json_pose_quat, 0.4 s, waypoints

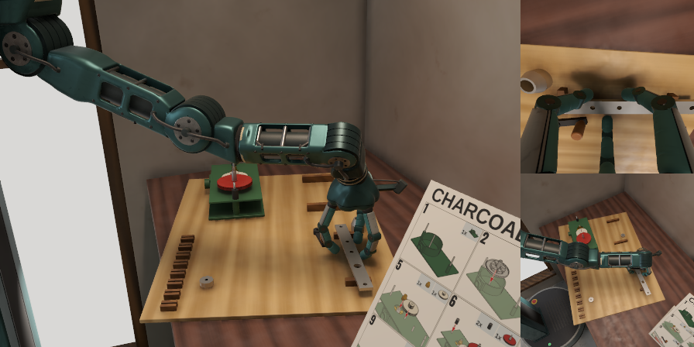R 622 -233 31, 0 0 -100, -66 -75 0, 50, tips 0 -33 152, 29 17 152, -29 17 153. Base. Camera 241 -1107 562, 21 91 -37, 97 -25 -5
{"arm": {"position": [0.622, -0.233, 0.031], "rotation": [0.001, -0.935, 0.353, 0.001], "gripper": 0.050, "thumb": [0.000, -0.033, 0.152], "index": [0.029, 0.017, 0.152], "middle": [-0.029, 0.017, 0.153]}, "base": [0.000, 0.000, 0.000]}

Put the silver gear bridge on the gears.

{"arm": {"position": [0.623, -0.233, 0.031], "rotation": [0.001, -0.936, 0.353, 0.000], "gripper": 0.033, "thumb": [0.000, -0.025, 0.152], "index": [0.022, 0.013, 0.152], "middle": [-0.020, 0.012, 0.153]}}
